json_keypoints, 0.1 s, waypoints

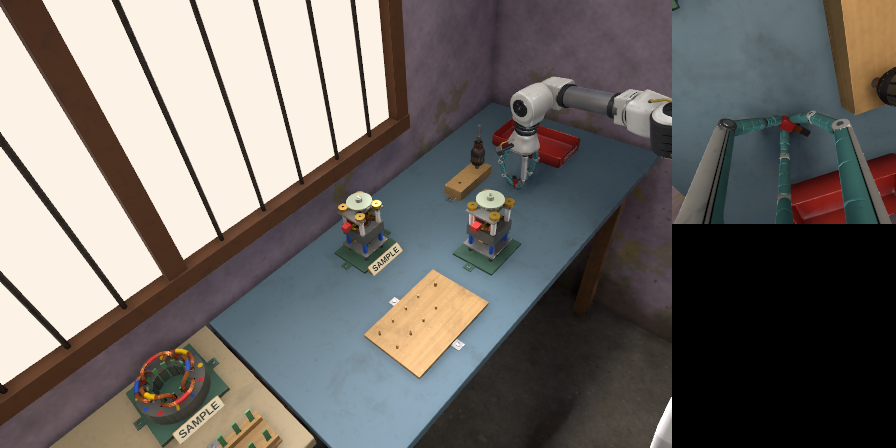R 638 -587 16, 5 -6 -100, 64 -76 8, 15, tips 0 -10 199, 14 9 200, -13 9 200. Base. Camera 95 497 1004, 59 -43 -68, -69 -71 -15
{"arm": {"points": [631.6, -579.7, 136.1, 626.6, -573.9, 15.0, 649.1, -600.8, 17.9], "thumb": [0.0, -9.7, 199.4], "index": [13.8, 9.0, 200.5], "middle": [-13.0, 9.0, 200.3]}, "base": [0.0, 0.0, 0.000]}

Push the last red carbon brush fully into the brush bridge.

{"arm": {"points": [625.6, -573.3, 166.2, 625.1, -571.3, 45.7, 636.3, -589.4, 47.3], "thumb": [0.0, -5.4, 198.0], "index": [6.0, 5.4, 198.0], "middle": [-5.0, 6.0, 198.0]}}
